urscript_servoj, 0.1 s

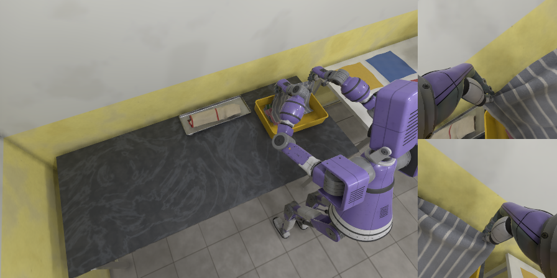R joints 83 36 -47 86 32 -67 37, 687 -201 231, 28 0 -96, 96 0 28, 0, tips 13 40 125, 19 52 126, 3 50 125, -12 47 122. L joints 83 10 -48 78 12 -76 44, 686 22 219, 28 0 -96, -96 0 -28, 0, tips 16 -38 125, 24 -49 125, 5 -49 125, -12 -47 122. Torso joints 462. Base. Camera -27 793 1308, 45 -19 -87, -38 -92 0
servoj([1.4496, 0.6216, -0.8211, 1.5045, 0.5560, -1.1741, 0.6468]) # right
rq_move(255) # right
set_thumb([0.013, 0.040, 0.125]) # right
set_index([0.019, 0.052, 0.126]) # right
set_middle([0.003, 0.050, 0.125]) # right
set_ring([-0.012, 0.047, 0.122]) # right
servoj([1.4475, 0.1708, -0.8347, 1.3676, 0.2168, -1.3315, 0.7729]) # left
rq_move(255) # left
set_thumb([0.016, -0.038, 0.125]) # left
set_index([0.024, -0.049, 0.125]) # left
set_middle([0.005, -0.049, 0.125]) # left
set_ring([-0.012, -0.047, 0.122]) # left
set_torso([0.462])
set_base([0.000, 0.000, 0.0000])

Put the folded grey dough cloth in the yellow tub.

servoj([1.4577, 0.5682, -0.8331, 1.3834, 0.5389, -1.1073, 0.6171]) # right
rq_move(254) # right
set_thumb([0.018, 0.066, 0.114]) # right
set_index([0.020, 0.034, 0.118]) # right
set_middle([0.004, 0.043, 0.121]) # right
servoj([1.4631, 0.1387, -0.8347, 1.2289, 0.2244, -1.2311, 0.7406]) # left
set_thumb([0.018, -0.066, 0.113]) # left
set_index([0.019, -0.034, 0.119]) # left
set_middle([0.005, -0.042, 0.121]) # left
